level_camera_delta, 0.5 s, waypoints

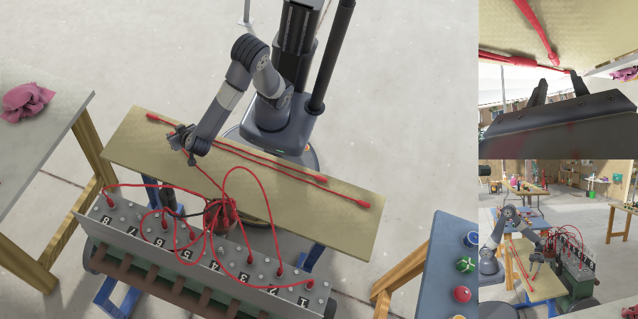R -182 1356 888, -43 65 62, -82 1 -58, 47. Base. Camera 1419, 4 87 50, 100 -4 0

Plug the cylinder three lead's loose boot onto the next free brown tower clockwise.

R497547504500500500483 B500500500
